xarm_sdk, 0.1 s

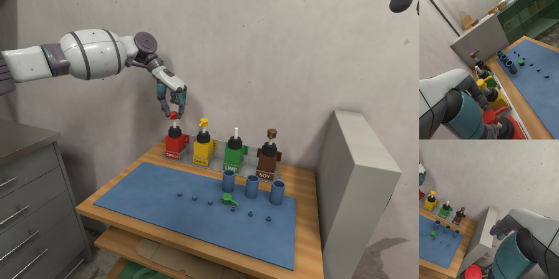R 520 -331 509, 0 0 -100, 100 0 0, 119, tips 21 -14 152, 30 130 154, 6 130 155. L 906 207 184, 1 -2 -100, -12 99 -2, 11, tips 22 -37 153, 23 -81 154, 9 -56 79. Camera 255 -270 472, 80 40 -44, 46 -89 2
right.set_servo_cartesian([520.3, -330.9, 508.8, -180.0, 0.0, 90.0])
right.set_gripper_position(850)
right.move_thumb(21.3, -13.6, 151.9)
right.move_index(29.9, 129.6, 153.6)
right.move_middle(5.8, 130.3, 154.5)
left.set_servo_cartesian([906.0, 207.5, 184.5, -179.0, 0.2, -173.1])
left.set_gripper_position(79)
left.move_thumb(21.7, -36.7, 152.6)
left.move_index(23.1, -80.7, 154.2)
left.move_middle(8.9, -55.7, 79.1)

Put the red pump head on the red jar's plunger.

right.set_servo_cartesian([520.4, -330.3, 508.8, -180.0, -0.2, 90.0])
right.move_thumb(21.2, -13.5, 151.9)
right.move_index(30.0, 129.5, 153.6)
left.set_servo_cartesian([906.3, 207.6, 181.9, -179.1, 0.1, -173.1])
left.set_gripper_position(0)
left.move_thumb(22.3, -45.0, 150.6)
left.move_index(23.9, -72.7, 152.2)
left.move_middle(8.9, -55.0, 79.7)
